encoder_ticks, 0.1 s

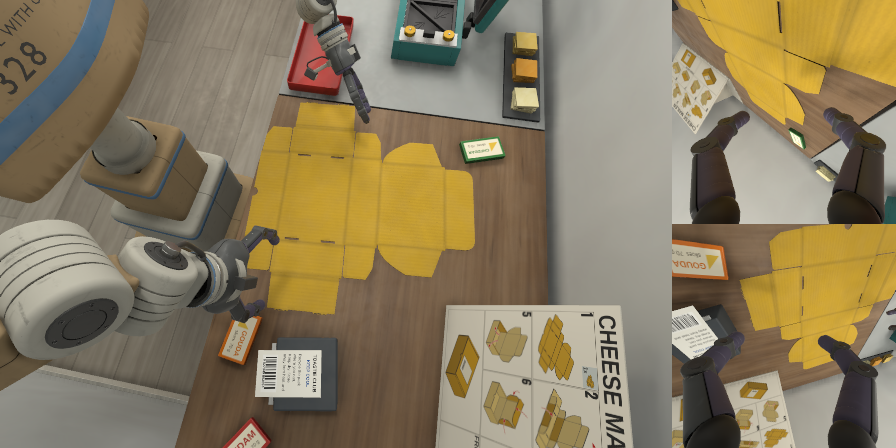R joints 105 41 -110 104 -58 7 65, 439 -211 201, 17 29 -94, -1 96 30, 87, tips 0 -55 146, 0 49 147. L joints 75 47 -117 93 -1 -10 52, 513 205 87, 58 -50 -64, -9 74 -66, 88, tips 0 55 146, 0 -49 147. Torso joints 564. Base. Camera 584 -284 724, -10 32 -94, 97 25 -2
3245,2515,798,3230,1393,2129,2789,87,0,-55,146,0,49,147,2907,2584,713,3109,2040,1930,2643,88,0,55,146,0,-49,147,564,0,0,2048

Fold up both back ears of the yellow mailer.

3141,2514,809,3114,1535,2112,2682,70,0,-48,146,0,37,147,2896,2579,713,3097,2048,1933,2638,71,0,48,147,0,-38,147,564,0,0,2048
